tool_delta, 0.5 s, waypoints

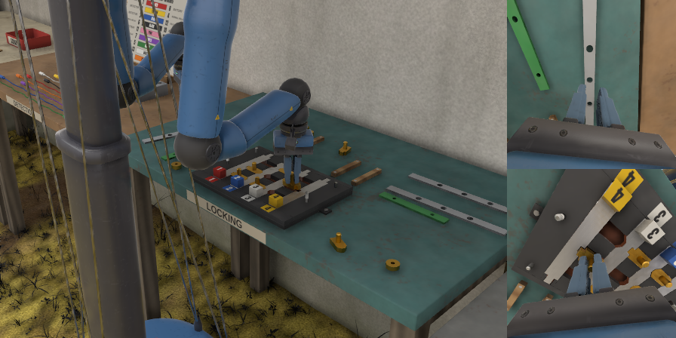R 98 716 1395, 0 100 0, -100 0 -6, 11. L -209 679 1815, 0 100 0, -37 0 93, 21. Base. Camera 769, 0 44 90, 100 0 0

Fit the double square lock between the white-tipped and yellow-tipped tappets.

R499499508500500500489 L500500500 B500500500
